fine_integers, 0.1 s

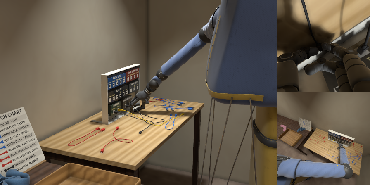R 650 -884 844, 62 -12 -78, 67 61 44, 0, tips 0 -26 168, 15 3 172, -15 -25 119. Base. Camera 290 1586 1573, 12 -96 -23, -99 -13 0
64963,-88388,84448,11392,21987,2469,0,0,-2576,16849,1517,325,17248,-1517,-2539,11879,0,0,0

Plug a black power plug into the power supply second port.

65007,-88413,84203,11387,21975,2507,0,0,-2833,16536,1517,-1814,15803,-1517,-2541,11863,-1,-4,0
